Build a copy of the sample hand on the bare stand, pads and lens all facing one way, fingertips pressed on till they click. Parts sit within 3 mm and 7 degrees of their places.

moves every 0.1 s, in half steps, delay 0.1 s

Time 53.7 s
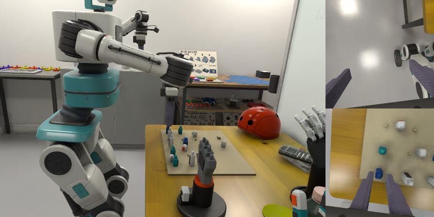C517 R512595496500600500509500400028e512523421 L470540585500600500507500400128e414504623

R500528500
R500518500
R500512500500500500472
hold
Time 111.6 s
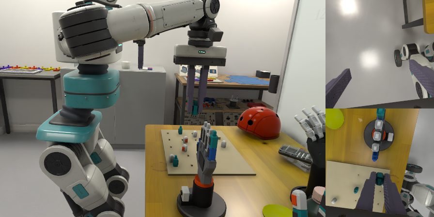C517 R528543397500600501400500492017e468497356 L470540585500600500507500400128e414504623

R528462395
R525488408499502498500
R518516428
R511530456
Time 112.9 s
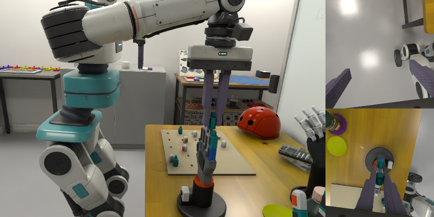C517 R533545375500600499400500492017e464498354 L470540585500600500507500400128e414504623

R501510502500500500500
R500512500
R499512498
R500510500
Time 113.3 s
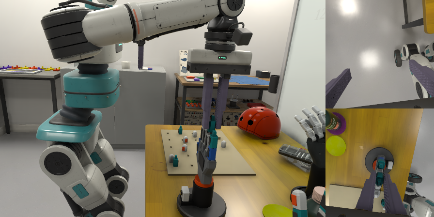C517 R533547376501600500400501492017e463498353 L470540585500600500507500400128e414504623

R500510500
R500510500
R500508500
hold
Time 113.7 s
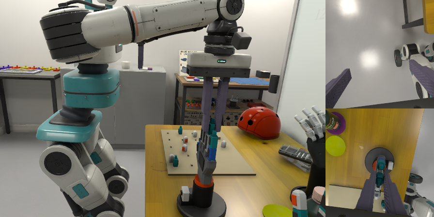C517 R533549376501600500400501492017e463499353 L470540585500600500507500400128e414504623

hold
R502502499500500500500
hold
hold
R500502500
R500500500
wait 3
R500500500500500500515
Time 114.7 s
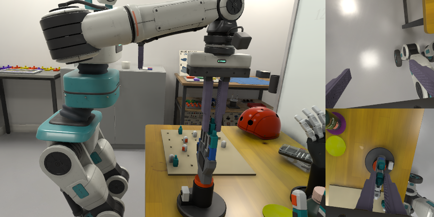C517 R533549376501600500400501492017e463499353 L470540585500600500507500400128e414504623

R500500500500500500511
hold
hold
hold
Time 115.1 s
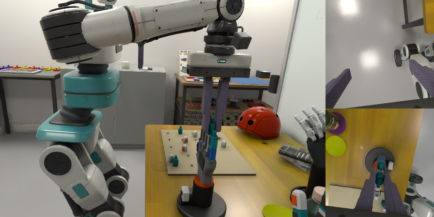C517 R533549376501600500400501492032e463499353 L470540585500600500507500400128e414504623

hold
hold
R500488500
R499472498
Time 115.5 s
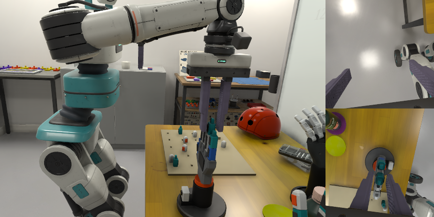C517 R533548376501600500400501492028e463499353 L470540585500600500507500400128e414504623

R498464504
R498464514
R498476540
R497490571
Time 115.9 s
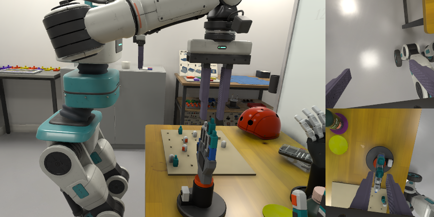C517 R533540382501600500400501492028e465497354 L470540585500600500507500400128e414504623

R495506598500500503500
R494516616
R493522622
R491526623e549490528
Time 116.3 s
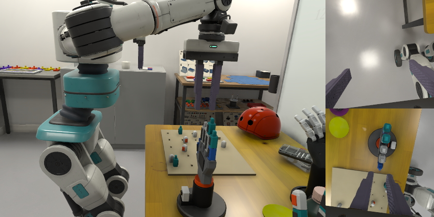C517 R532543403500600499400500492028e475496359 L470540585500600500507500400128e414504623

R491530623503498500500e555490536
R493532622
R495534620
R495536620
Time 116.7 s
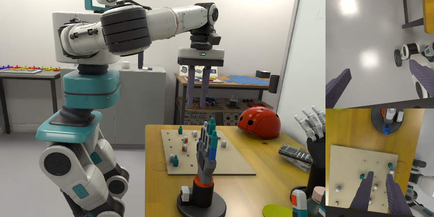C517 R530550430500600499400500491028e489495369 L470540585500600500507500400128e414505623

R493540619
R493540619
R493542619
R494546616
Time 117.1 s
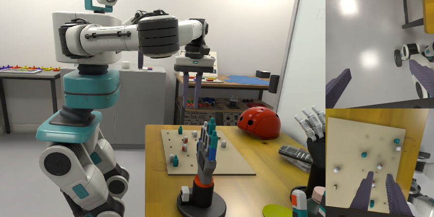C517 R529559456500600499400500491028e504498386 L470540585500600500507500400128e414505623

R494550613
R494554613
R494558610e531524595
R495564605e524526593
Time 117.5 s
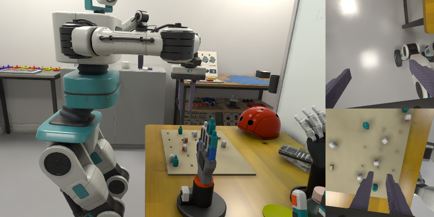C517 R527571481500600499400500491028e513503407 L470540585500600500507500400128e414504623

R497566588
R500566568
R500554543
R500542520
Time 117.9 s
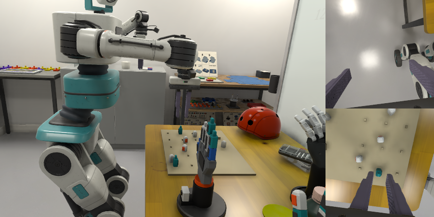C517 R526584496500600499400500491028e515510422 L470540585500600500507500400128e414505623

R502524506
hold
R502502499
hold
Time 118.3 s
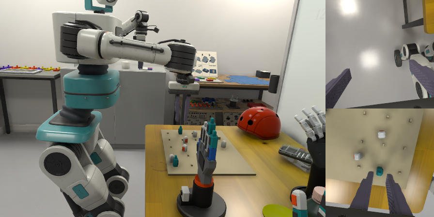C517 R526588497500600500400500491028e515511423 L470540585500600500507500400128e414505623

hold
R500510500
R501526502
R501540502
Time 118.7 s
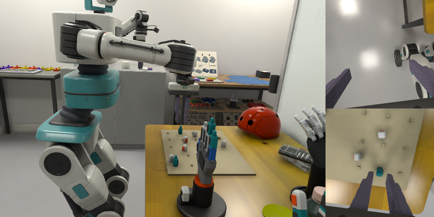C517 R526591497500600500400500491028e515513423 L470540585500600500507500400128e414505623

R500546500
R500542500
R500534500
R500522500
